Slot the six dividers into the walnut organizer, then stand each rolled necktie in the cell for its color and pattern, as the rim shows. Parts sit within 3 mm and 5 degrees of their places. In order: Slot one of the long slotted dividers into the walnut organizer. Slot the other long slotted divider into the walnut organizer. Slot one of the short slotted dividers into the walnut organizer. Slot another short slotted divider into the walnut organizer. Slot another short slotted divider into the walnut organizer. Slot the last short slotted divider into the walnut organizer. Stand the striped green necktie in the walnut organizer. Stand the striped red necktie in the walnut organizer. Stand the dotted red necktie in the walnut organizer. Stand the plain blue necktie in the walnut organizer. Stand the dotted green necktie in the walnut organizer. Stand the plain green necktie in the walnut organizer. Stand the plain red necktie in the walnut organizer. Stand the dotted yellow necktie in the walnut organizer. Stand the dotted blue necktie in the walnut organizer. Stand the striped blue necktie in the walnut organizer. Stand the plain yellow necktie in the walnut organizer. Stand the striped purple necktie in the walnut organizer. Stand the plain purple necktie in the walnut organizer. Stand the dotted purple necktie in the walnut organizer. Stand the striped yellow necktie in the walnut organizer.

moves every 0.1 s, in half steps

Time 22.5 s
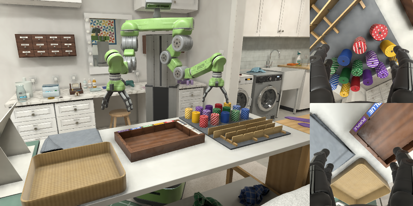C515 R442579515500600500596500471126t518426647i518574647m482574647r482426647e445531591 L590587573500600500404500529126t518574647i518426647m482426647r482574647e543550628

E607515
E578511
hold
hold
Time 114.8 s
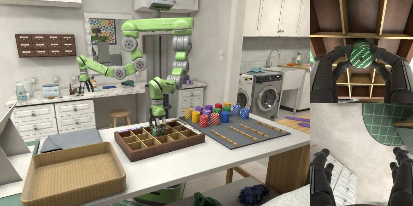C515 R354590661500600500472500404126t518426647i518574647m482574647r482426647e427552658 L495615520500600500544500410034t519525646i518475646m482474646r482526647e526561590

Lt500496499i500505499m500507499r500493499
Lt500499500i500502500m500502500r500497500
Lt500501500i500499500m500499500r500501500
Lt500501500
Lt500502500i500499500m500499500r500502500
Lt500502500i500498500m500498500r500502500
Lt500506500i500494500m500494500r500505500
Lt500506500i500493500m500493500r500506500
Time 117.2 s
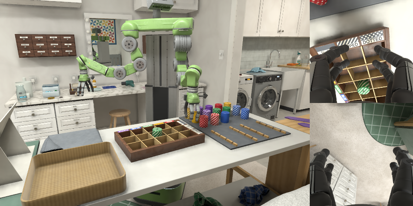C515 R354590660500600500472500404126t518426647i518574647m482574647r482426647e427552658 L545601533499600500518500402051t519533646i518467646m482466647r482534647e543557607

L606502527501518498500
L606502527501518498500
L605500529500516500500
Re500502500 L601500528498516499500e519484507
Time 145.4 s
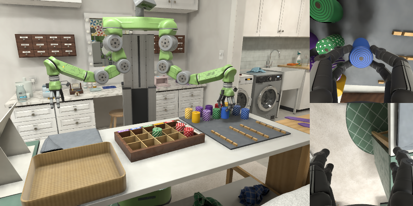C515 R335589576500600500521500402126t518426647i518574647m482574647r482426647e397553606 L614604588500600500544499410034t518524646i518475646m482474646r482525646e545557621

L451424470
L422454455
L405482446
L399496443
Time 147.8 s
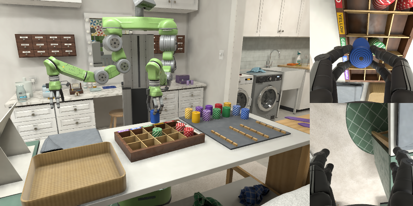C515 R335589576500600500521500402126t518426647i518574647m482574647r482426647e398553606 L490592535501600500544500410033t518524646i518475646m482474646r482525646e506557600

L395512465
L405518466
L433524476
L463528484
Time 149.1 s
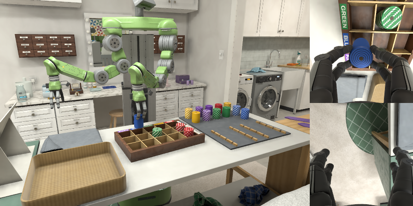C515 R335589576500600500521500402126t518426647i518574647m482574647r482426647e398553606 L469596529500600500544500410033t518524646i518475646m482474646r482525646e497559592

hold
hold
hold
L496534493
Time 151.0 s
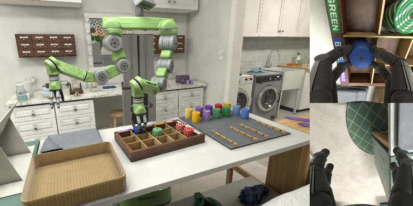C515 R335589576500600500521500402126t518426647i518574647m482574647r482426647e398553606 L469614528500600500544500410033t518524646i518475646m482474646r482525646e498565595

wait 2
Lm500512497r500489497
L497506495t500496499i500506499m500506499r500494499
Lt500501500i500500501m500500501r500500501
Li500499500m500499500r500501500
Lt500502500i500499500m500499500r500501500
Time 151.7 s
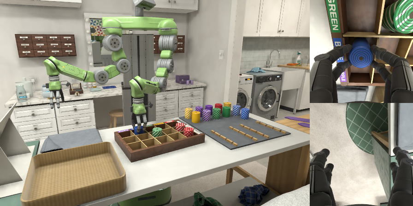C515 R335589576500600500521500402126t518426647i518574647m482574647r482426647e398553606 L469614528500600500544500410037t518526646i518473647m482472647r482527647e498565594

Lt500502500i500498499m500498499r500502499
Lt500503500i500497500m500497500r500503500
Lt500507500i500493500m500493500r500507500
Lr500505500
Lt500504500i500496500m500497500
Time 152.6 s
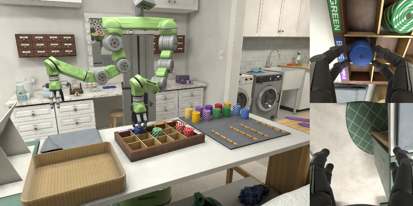C515 R335589576500600500521500402126t518426647i518574647m482574647r482426647e398553606 L469612528500600500544500410051t518533646i518466646m482466646r482533646e498564594

L563466501
L593480505
L603494508
L605504512
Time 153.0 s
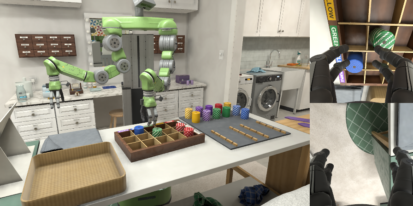C515 R335589576500600500521500402126t518426647i518574647m482574647r482426647e398553606 L487605530500600499544500410051t518533646i518466646m482466646r482533646e505565598

L606506516
L605506519
L604506521
L604506526
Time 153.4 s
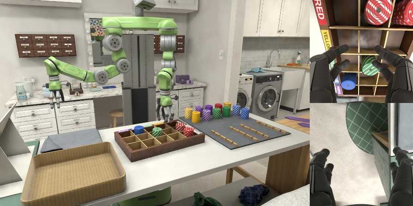C515 R335589576500600500521500402126t518426647i518574647m482574647r482426647e398553606 L509605535499600500544500410051t518533646i518466646m482466646r482533646e514566605

L602504530
L602504534
L600506538
L597504542
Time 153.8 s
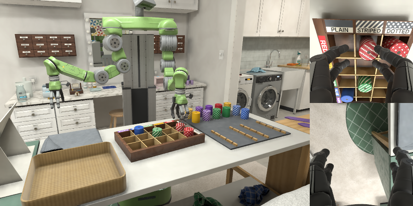C515 R335589576500600500521500402126t518426647i518574647m482574647r482426647e398553606 L531605543499600500544500410051t518533646i518466646m482466646r482533646e519567612

Re519500512 L596504544e518490547
L594504548
L591504552
L591504554
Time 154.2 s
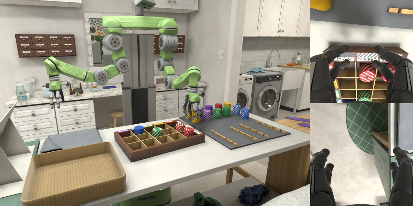C515 R335589576500600500521500402126t518426647i518574647m482574647r482426647e397553606 L552605554499600499544500410051t518533646i518466646m482466646r482533646e523565619

L590504557
L586504562
L583504566
L581502569
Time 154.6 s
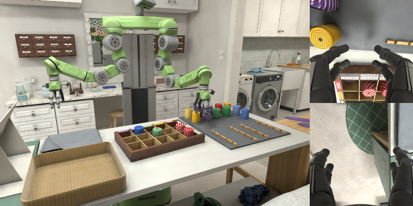C515 R335589576500600500521500402126t518426647i518574647m482574647r482426647e397553606 L568605566499600499544500410051t518533646i518466646m482466646r482533646e525564624

L579502570
L576502574
L573502576
L570502580
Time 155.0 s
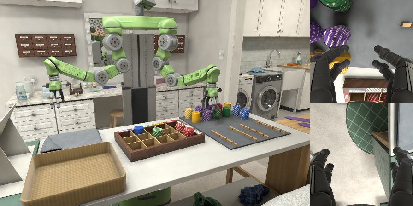C515 R335589576500600500521500402126t518426647i518574647m482574647r482426647e397553606 L585605582499600499544500410051t518533646i518466646m482466646r482533646e527563627

L569502581
L563504579
L558502578
L545504564
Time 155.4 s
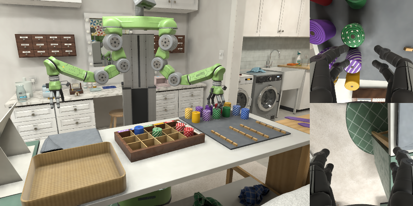C515 R335589576500600500521500402126t518426647i518574647m482574647r482426647e397553606 L601605601499600499544500410051t518533646i518466646m482466646r482533646e531561629

L529504543
L514506520
hold
L499502498
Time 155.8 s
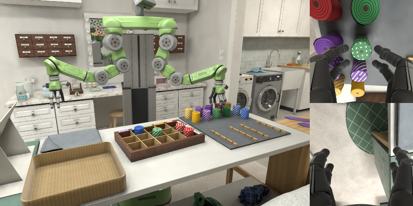C515 R335589576500600500521500402126t518426647i518574647m482574647r482426647e397553606 L605606608500600499544500410051t518533646i518466646m482466646r482533646e533561630

hold
hold
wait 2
L498498497
hold
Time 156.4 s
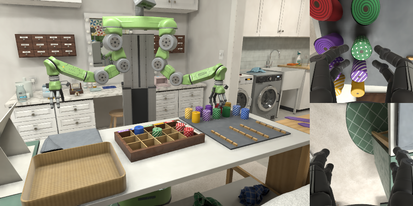C515 R335589576500600500521500402126t518426647i518574647m482574647r482426647e397553606 L605606608500600500544500410051t518533646i518466646m482466646r482533646e533561630

hold
L498506497
L498522497
L498538497
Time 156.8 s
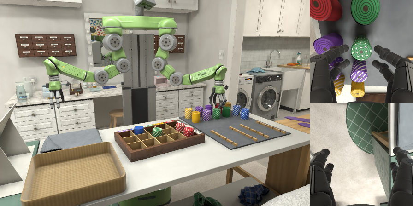C515 R335589576500600500521500402126t518426647i518574647m482574647r482426647e397553606 L605607608500600500544500410051t518533646i518466646m482466646r482533646e533562630

L498540497
L498532497
L496518498
hold
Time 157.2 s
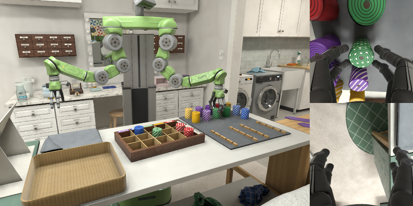C515 R335589576500600500521500402126t518426647i518574647m482574647r482426647e397553606 L605614608500600500544500410051t518533646i518466646m482466646r482533646e532564630

hold
L498502497
Lt500497500i500502500m500502500r500498500
Lt500495500i500505500m500505500r500495500
hold
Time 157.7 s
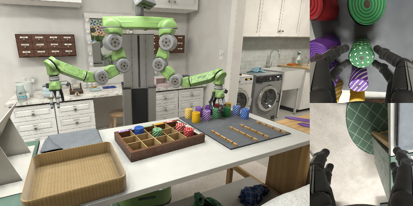C515 R335589576500600500521500402126t518426647i518574647m482574647r482426647e397553606 L605614608500600500544500410047t518531647i518468646m482468646r482532646e532565630

Lt500495500i500505500m500505500r500495500
Lt500495500i500505500m500505500r500495500
Lt500498500m500505500r500495500
Lt500498499i500504499m500504499r500496499
Lt500494498i500509498m500509498r500491498
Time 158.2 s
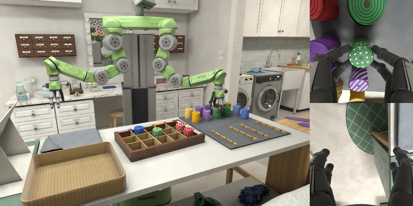C515 R335589576500600500521500402126t518426647i518574647m482574647r482426647e397553606 L605614608500600500544500410040t518528647i518472647m482472647r482527647e532565630

Lt500490497i500514496m500514496r500486496
Li500514496
L498496497
L499474498
L498448497i500512497
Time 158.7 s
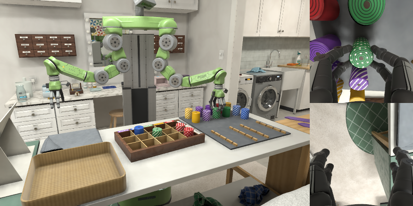C515 R335589576500600500521500402126t518426647i518574647m482574647r482426647e397553606 L605612608500600500544500410036t519526646i518474646m482474646r482526646e532564630

L492420491
L484408479
L466426452
L446456425
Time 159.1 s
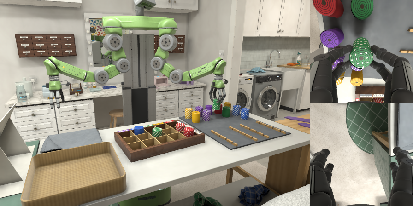C515 R335589576500600500521500402126t518426647i518574647m482574647r482426647e397553606 L602595604501600500544499410035t518525646i518475646m482475646r482525646e532556629

L433482409
L429494407
L427502408
L427502408
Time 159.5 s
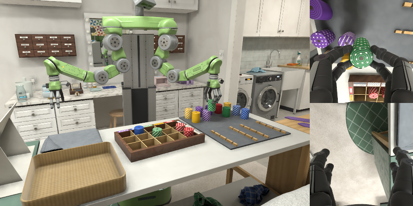C515 R335589576500600500521500402126t518426647i518574647m482574647r482426647e397553606 L588592585501600500544500410035t518525646i518475646m482475646r482525646e528555626

L425502409
L426502411
L425504412
L423504413
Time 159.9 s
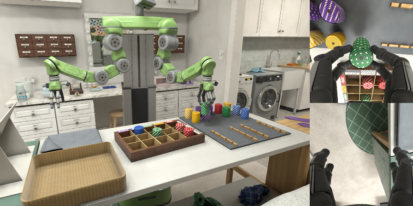C515 R335589576500600500521500402126t518426647i518574647m482574647r482426647e397553606 L572592567501600501544500410035t518525646i518475646m482475646r482525646e527556621

L420504412
L420502412
L421502414
L422504415
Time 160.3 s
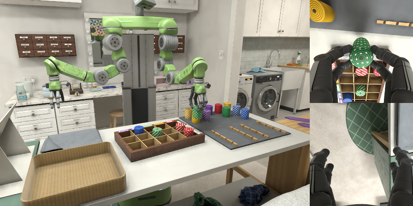C515 R335589576500600500521500402126t518426647i518574647m482574647r482426647e397553606 L555592549501600501544500410035t518525646i518475646m482475646r482525646e526557612

L420504416
L418504416
L416502417
L417504418
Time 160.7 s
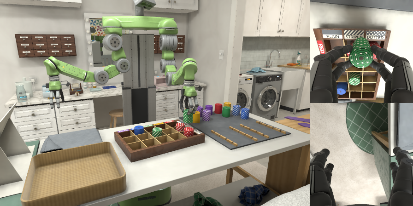C515 R335589576500600500521500402126t518426647i518574647m482574647r482426647e397553606 L538592532501600501544500410035t518525646i518475646m482475646r482525646e523557599

L417504418
L415504419
L413504420
L413506420
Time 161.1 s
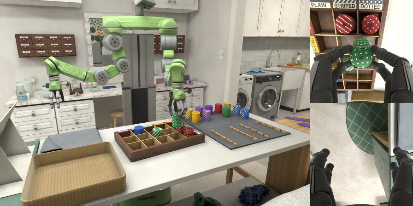C515 R335589576500600500521500402126t518426647i518574647m482574647r482426647e397553606 L520592516501600501544500410035t518525646i518475646m482475646r482525646e517555585

L418512425
L424518430
L445524448
L471528468
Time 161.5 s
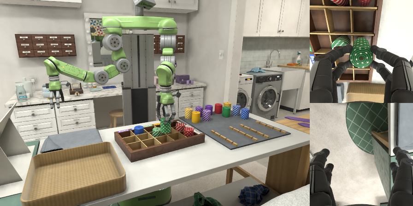C515 R335589576500600500521500402126t518426647i518574647m482574647r482426647e398553606 L505594504501600501544501410035t518525646i518475646m482475646r482525646e510550575

L490522483
hold
hold
hold
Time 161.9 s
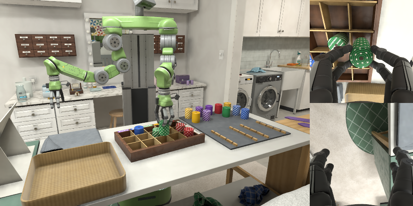C515 R335589576500600500521500402126t518426647i518574647m482574647r482426647e398553606 L504596502500600500544500410035t518525646i518475646m482475646r482525646e509550574

hold
hold
L498508492
hold
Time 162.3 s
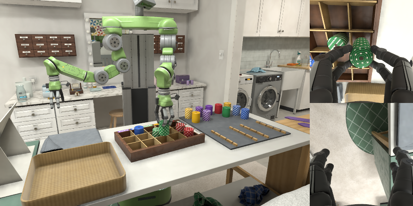C515 R335589576500600500521500402126t518426647i518574647m482574647r482426647e398553606 L504596502500600500544500410035t518525646i518475646m482475646r482525646e509550574

hold
hold
L499532494
L499560494
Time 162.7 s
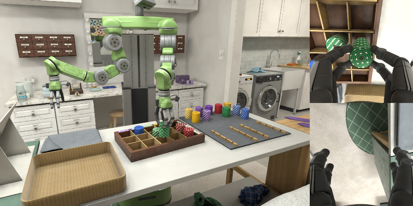C515 R335589576500600500521500402126t518426647i518574647m482574647r482426647e398553606 L504600502500600500544500410035t518525646i518475646m482475646r482525646e510551574

L499578494
L499578494
L497564495
L499542494
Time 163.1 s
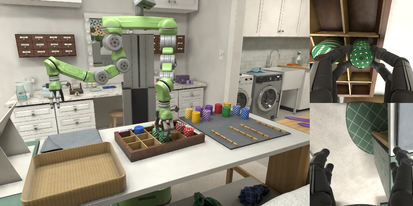C515 R335589576500600500521500402126t518426647i518574647m482574647r482426647e398553606 L504613502500600500544500410035t518525646i518475646m482475646r482525646e510554575

L499522494
hold
hold
hold
Lt500494499i500508498m500509498r500491497
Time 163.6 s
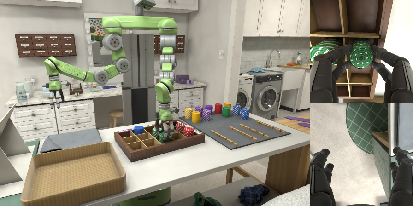C515 R335589576500600500521500402126t518426647i518574647m482574647r482426647e398553606 L504614502500600500544500410035t518525646i518474646m482475646r482525646e510554576

Lt500498499i500503499m500503499r500497499
Lt500501500i500499500m500499500r500501500
Lt500501500i500499500m500499500r500501500
Lt500502500i500499500m500498500r500502500
Lt500502500i500498500m500498500r500502500
Lt500505500i500495500m500495500r500505500
Lt500505500i500494500m500495500r500506500
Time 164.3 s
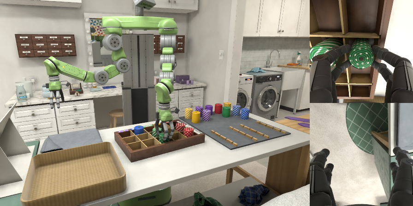C515 R335589576500600500521500402126t518426647i518574647m482574647r482426647e398553606 L504615502500600500544500410043t518529646i518471646m482471646r482529646e510554576

Li500496500
Li500498501r500502501
L497500495t500501501
L497480495m500499501
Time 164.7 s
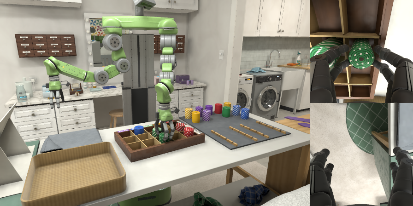C515 R335589576500600500521500402126t518426647i518574647m482574647r482426647e398553606 L504614502500600500544500410051t518533646i518466647m482467646r482534647e510554576

L504458500
L529456523
L558470550
L574488566
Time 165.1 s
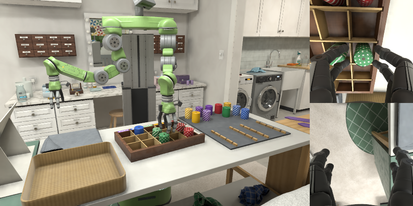C515 R335589576500600500521500402126t518426647i518574647m482574647r482426647e398553606 L510606508500600499544499410052t518534647i518466647m482466647r482533647e513558581

L580498572
L581506574
L583506573
L580506572
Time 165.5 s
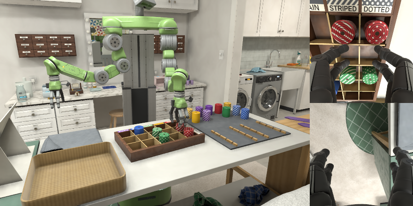C515 R335589576500600500521500402126t518426647i518574647m482574647r482426647e397553606 L528605524500600499544499410051t518534647i518466647m482466647r482533647e519565595

L580506572
L580506572
L581506574
L581506574
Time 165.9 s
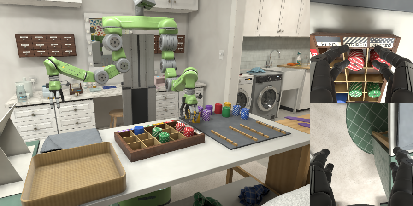C515 R335589576500600500521500402126t518426647i518574647m482574647r482426647e397553606 L545605540500600499544499410051t518534647i518466647m482466647r482533647e524568608

L581506574
L583504573
L583504573
L581504574
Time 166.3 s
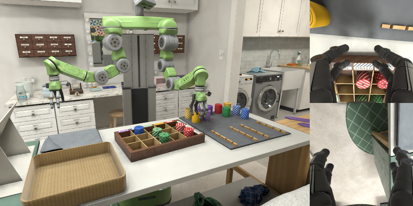C515 R335589576500600500521500402126t518426647i518574647m482574647r482426647e397553606 L562605556499600499544499410051t518534647i518466647m482466647r482533647e526568618

L581504574
L581504574
L581504574
L581504574
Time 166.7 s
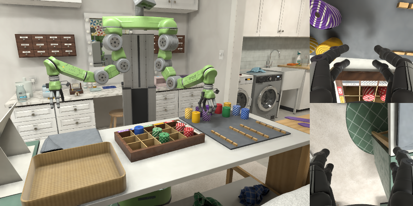C515 R335589576500600500521500402126t518426647i518574647m482574647r482426647e397553606 L579605573499600499544500410051t518534647i518466647m482466647r482533647e528567623

L581502574
L581502574
L581502574
L580502572
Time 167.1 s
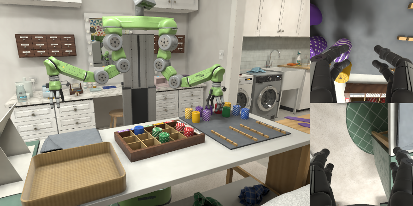C515 R335589576500600500521500402126t518426647i518574647m482574647r482426647e397553606 L594605587499600499544500410051t518534647i518466647m482466647r482533647e533565625

L581502574
L580502572
L578502573
L576500570
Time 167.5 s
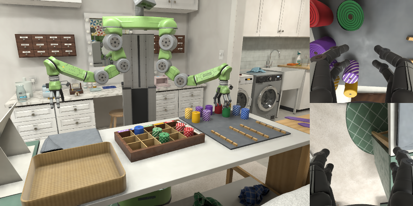C515 R335589576500600500521500402126t518426647i518574647m482574647r482426647e397553606 L612605603499600499544500410051t518534647i518466647m482466647r482533647e542563627

L570500564
L552504547
L530504529
L511504512502500499500
